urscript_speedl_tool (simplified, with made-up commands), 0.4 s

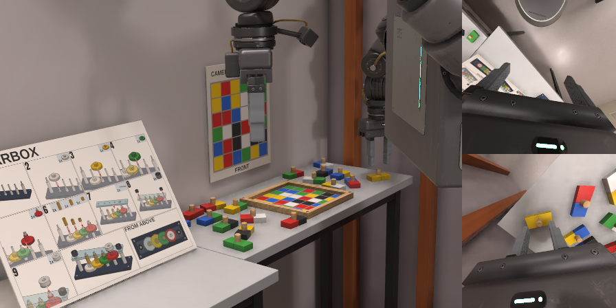R 399 484 1891, 0 100 0, -94 0 -35, 39. L 33 209 1056, 0 100 0, 0 0 -100, 110. Base. Camera 539, -1 23 97, 100 3 0

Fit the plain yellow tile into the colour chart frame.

right: speedl(in_tool([0.001, 0.001, 0.016, 0.00, 0.00, 0.00]), a=5)
right: rq_move(189)
left: speedl(in_tool([0.000, 0.000, 0.000, 0.00, 0.00, 0.00]), a=5)
left: rq_move(0)
set_base([0.000, 0.000, 0.000])
